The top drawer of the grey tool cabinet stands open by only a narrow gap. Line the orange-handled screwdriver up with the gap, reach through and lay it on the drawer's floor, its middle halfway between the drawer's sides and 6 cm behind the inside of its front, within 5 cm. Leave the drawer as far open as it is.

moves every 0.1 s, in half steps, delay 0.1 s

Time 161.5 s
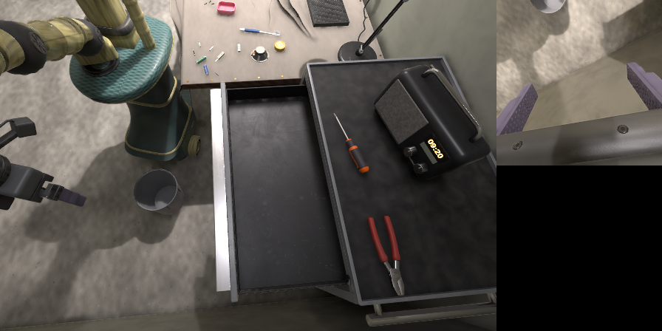C569 R401619281500600499598500479110e382593350

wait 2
R504502498498496500500
R512504497498490502500
R520506495496484504500
R527510489494478506500
R533512489492472506500
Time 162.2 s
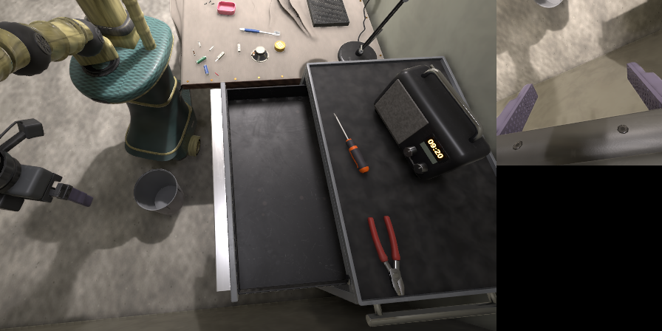C569 R405621279498600497599502487110e384594350

R543516488490466508500
R551516486488460509500
R559516485485454511500
R567518485485448513500
R575518487483442517500
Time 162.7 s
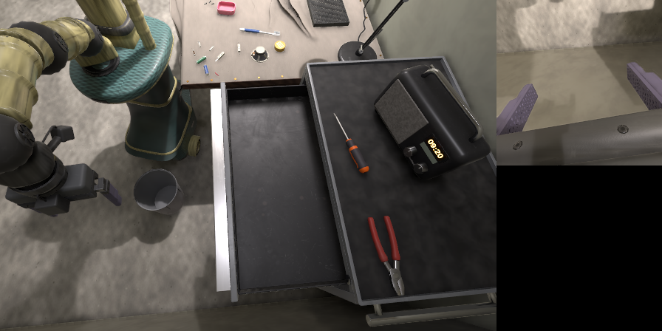C569 R418625276492598484596512524110e392595352

R585518488481436519500
R592516492481432521500
R600516494481428523500
R608516501481424527500
R616514507479420529500
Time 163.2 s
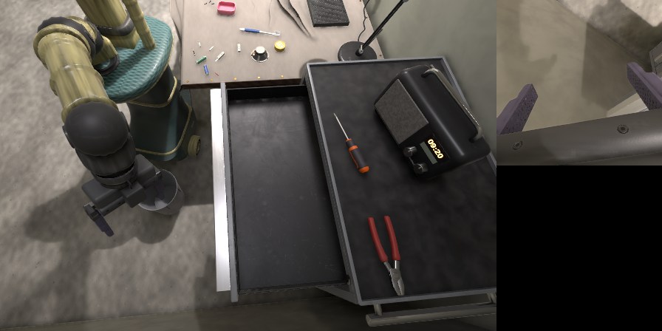C569 R443630273490592462560536572110e404596357

R623510515477418531500
R631506524475418533500
R637506532474416537500
R638506542472416539500
R640506552470416539500
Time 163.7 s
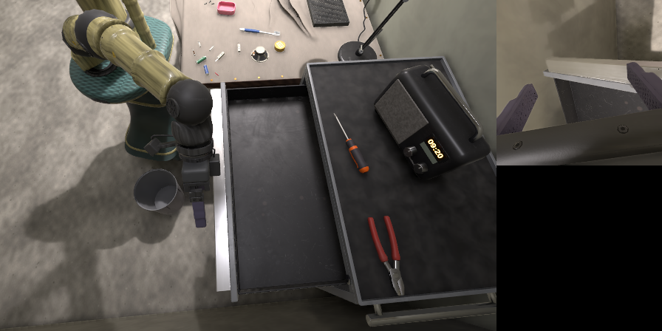C569 R478633279501579438480561577110e419599366

R641504566470418539500
R641502576468420537500e536508540
R638502586466422537500
R628504590466424537500
R624504600464428534500
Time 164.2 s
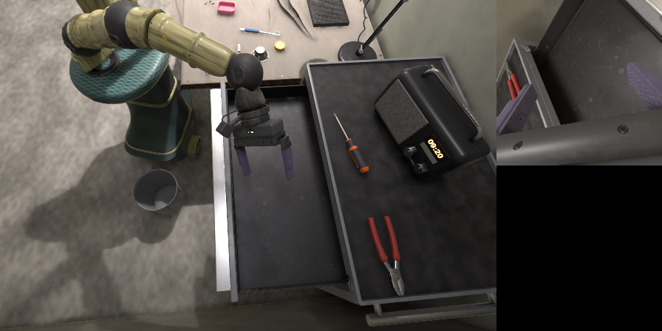C569 R515634298526563427418555518110e430602377

R614502603465434530500
R603504605467438527500
R592506602469442525500
R580504598469448521500
R566504591471454519500
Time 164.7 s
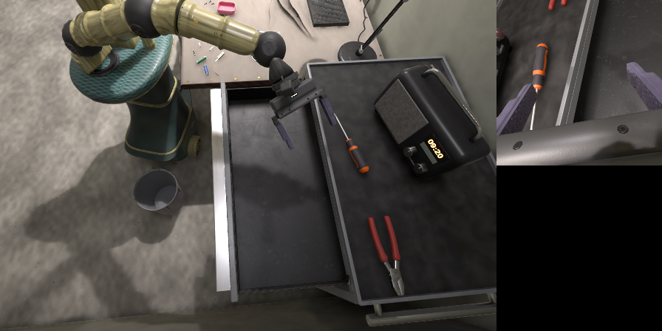C569 R546635328555551434417523449110e439604391

R554506582475462515500
R545504570479468511500
R537504560484472509500
R526502545488480507500
R517500529492488504500
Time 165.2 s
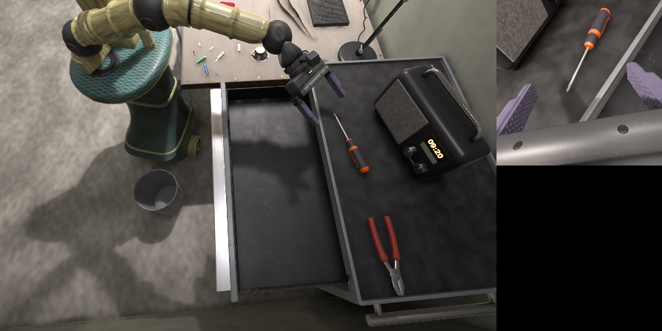C569 R558637345567546442433503426110e442605396

R507498514496494502500
R500500502498498500500
hold
R500498500
hold
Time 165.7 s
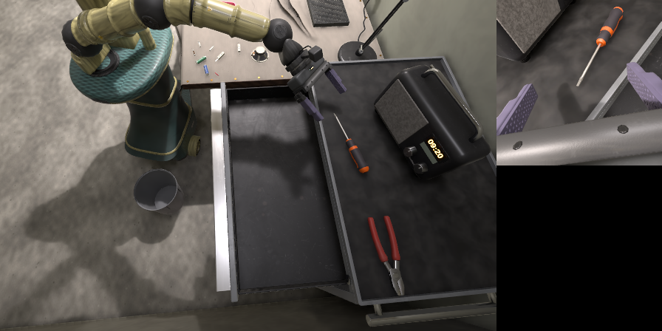C569 R559637348569545443436500423110e442605398

R502500500500500500460
R504504496500500500460
R508508492500502500460
R513514489500504500460
R519518487500502500462
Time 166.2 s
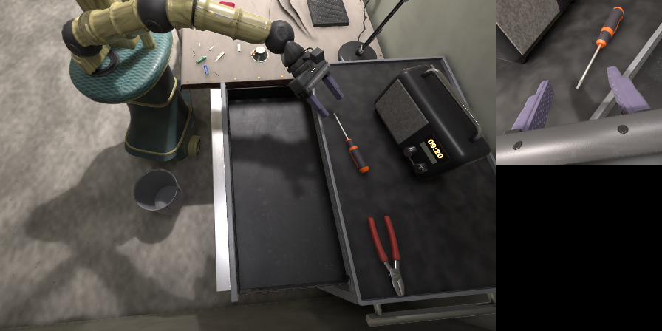C569 R561638347568545442435500424057e444607397

R521518485500502500500
R517520485500504500500
R515522489
R510520492
R506514494
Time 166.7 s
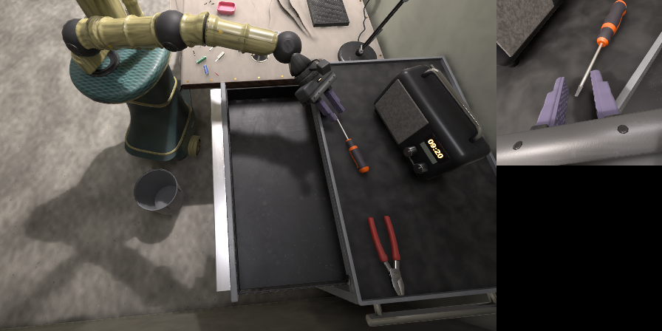C569 R565644343567546441434500425029e450622396

R502508498500500500488
R498504498500504500500
R496500498500506500495
R494498498500506500500
R496498504500506500497
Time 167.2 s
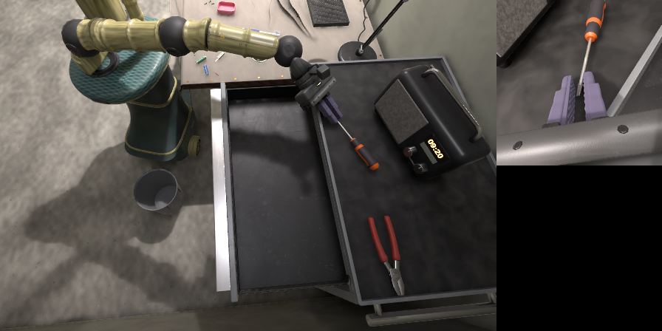C569 R565645343565546439431500427012e451625397

R492498496500506500500
R490500492500506500491
R490498492500506500500
R494500496500504500500
R498500498
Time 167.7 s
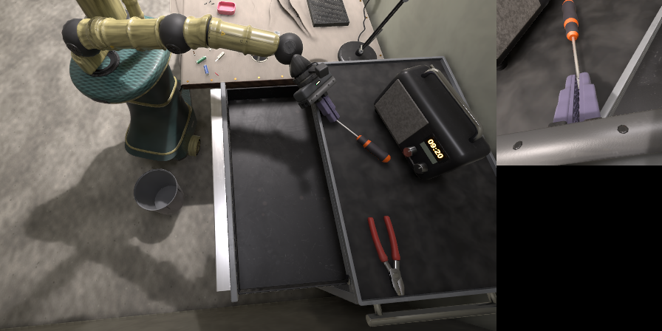C569 R563645341562546436428500431003e451624398

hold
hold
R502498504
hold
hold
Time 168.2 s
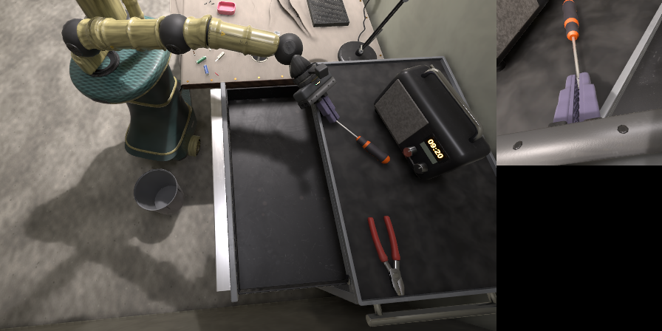C569 R563645341561546436428500431003e451624398

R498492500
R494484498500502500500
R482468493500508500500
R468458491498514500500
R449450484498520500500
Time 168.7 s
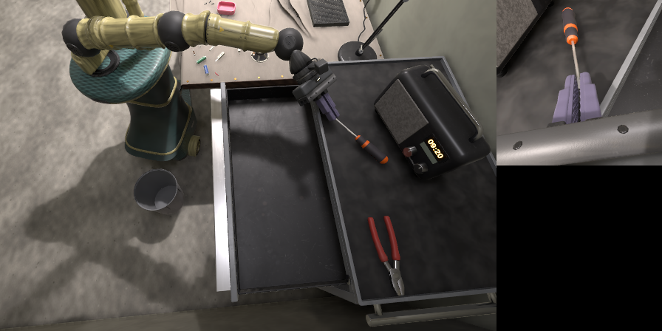C569 R561641341559546433425500434005e451622398

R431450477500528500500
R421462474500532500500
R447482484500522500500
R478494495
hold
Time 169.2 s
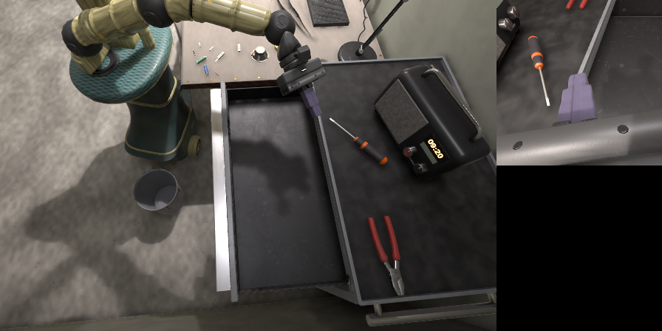C569 R545631336544545422413500451000e444605400

hold
R500500500500500500524
R510504502500494500500
R520506505498486498500
R536510508498478498500
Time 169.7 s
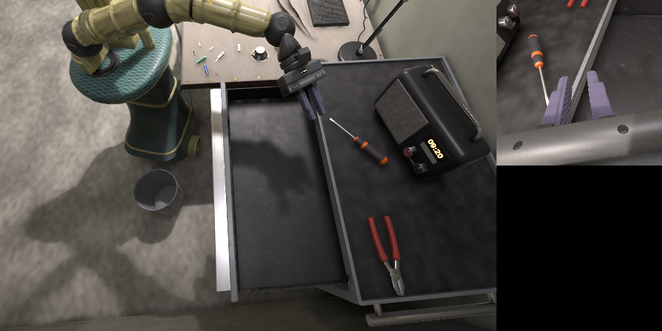C569 R547632336548544424415500447024e443605399

R548516506498470498500
R556522508496464498500
R558520511496462496500
R554522508498468496500
R544530496498478498500
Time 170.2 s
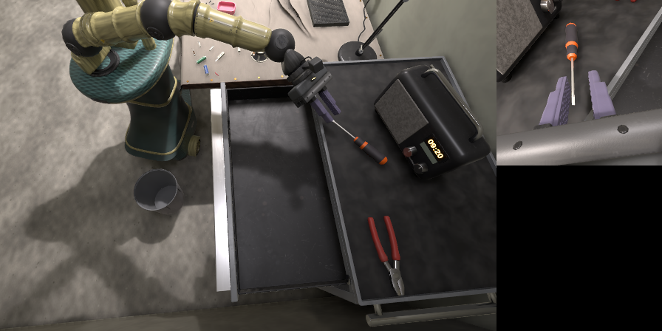C569 R560637338568542439433500426024e444610395

R534532492498488498500
R523530487
R513524489
R504516492500500500488
R496504496500504500500
